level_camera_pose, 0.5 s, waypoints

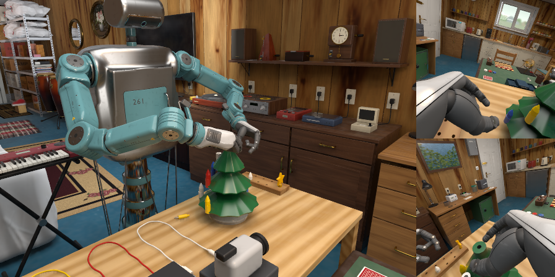R 58 295 868, 27 61 75, 94 0 -34, 25, tips 15 19 124, 15 75 126, 6 43 74. L 130 364 1051, -31 57 -76, -93 0 38, 13, tips 15 -27 124, 15 -67 125, 6 -43 73. Base. Camera 1345, 0 29 96, 100 2 0
R514574467527561575594500466025t500500500i500500500m500500500 L533591513469557424407500538013t500500500i500500500m500500500 B500500500

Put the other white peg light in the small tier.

R508571459534560572591500458024 L535601522487557419401500515012
